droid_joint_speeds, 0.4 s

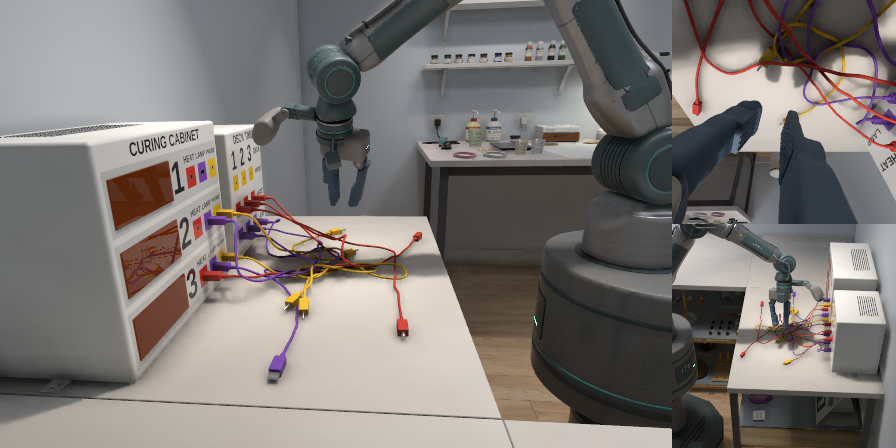R joints -29 26 100 -27 58 127, 548 177 115, 17 -35 -92, 98 15 13, 25. Torso joints 38. Base. Camera 164 904 314, 45 -84 -30, -88 -47 -3

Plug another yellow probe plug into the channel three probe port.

[0.06, 0.11, -0.03, 0.22, 0.25, 0.77, 0.72, 0.000, 0.000, 0.000, 0.000]
